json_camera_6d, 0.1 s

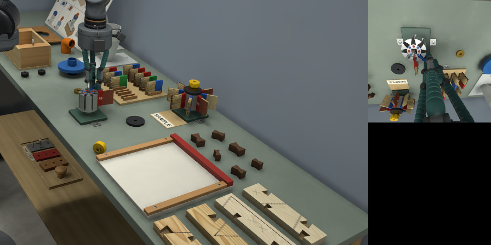R -283 -109 1422, -12 88 47, -98 -19 10, 14. Base. Camera 685, 12 -87 -47
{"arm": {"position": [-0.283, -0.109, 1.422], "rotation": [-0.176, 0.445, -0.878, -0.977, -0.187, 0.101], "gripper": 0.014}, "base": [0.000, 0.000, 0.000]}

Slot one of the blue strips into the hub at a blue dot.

{"arm": {"position": [-0.284, -0.106, 1.424], "rotation": [-0.176, 0.446, -0.878, -0.977, -0.186, 0.102], "gripper": 0.009}, "base": [0.000, 0.000, 0.000]}
